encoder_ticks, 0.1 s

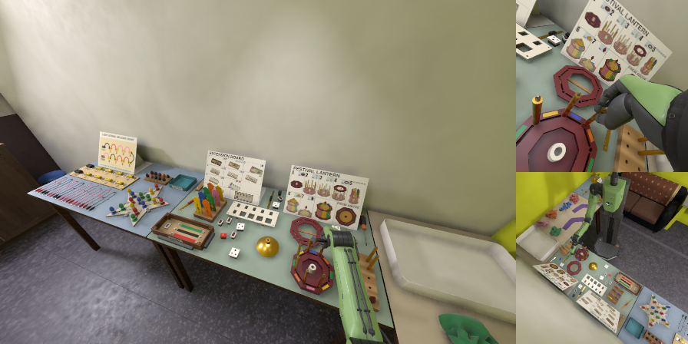R joints 20 9 79 -62 13, 605 -242 901, 2 0 -100, 97 -24 2, 0, tips 15 40 123, 25 56 125, 6 53 124, -10 43 56. Torso joints 837. Base. Camera 134 10 1610, 82 8 -57, 10 -99 0
2280,2145,2946,1338,2201,0,15,40,123,25,56,125,6,53,124,-10,43,56,837,0,0,2048

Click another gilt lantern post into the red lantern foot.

2283,2144,2941,1329,2200,0,16,43,122,24,55,125,6,52,123,-10,42,57,836,0,0,2048
